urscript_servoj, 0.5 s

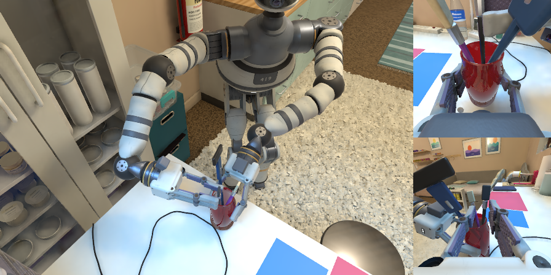R joints 136 35 -1 54 72 -85 59, 592 -290 159, 45 89 -9, 89 -46 -6, 28. L joints 110 -16 75 56 -154 -31 79, 587 -266 73, 71 -60 -37, -64 -76 0, 65. Torso joints 375. Camera 929 -340 734, -67 8 -74, 15 99 -3
servoj([2.3683, 0.6139, -0.0112, 0.9422, 1.2636, -1.4882, 1.0328]) # right
rq_move(196) # right
servoj([1.9133, -0.2844, 1.3120, 0.9742, -2.6934, -0.5489, 1.3858]) # left
rq_move(116) # left
set_torso([0.375])

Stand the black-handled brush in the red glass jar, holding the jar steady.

servoj([2.3714, 0.6681, -0.0950, 0.8934, 1.2713, -1.5967, 1.0482]) # right
servoj([1.9157, -0.2840, 1.3128, 0.9752, -2.6916, -0.5489, 1.3851]) # left
rq_move(136) # left
